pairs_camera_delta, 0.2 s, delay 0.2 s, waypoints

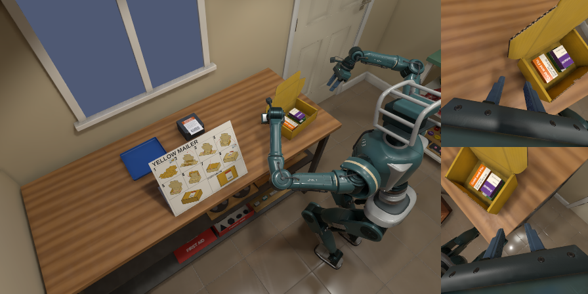R 618 -340 1591, -37 65 66, -3 -72 69, 42. L 263 -131 1487, 7 9 99, 100 -2 -7, 40. Base. Camera 2095, -5 -61 -79

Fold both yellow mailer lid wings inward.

R: position x=-39 y=-22 z=+17 rotation rx=-0.9 ry=-12.6 rz=-9.3 grip=+3 | L: position x=-18 y=-1 z=-10 rotation rx=+0.6 ry=+10.8 rz=+12.9 grip=+4 | base forward=+0 left=+0 turn_left=+0.0
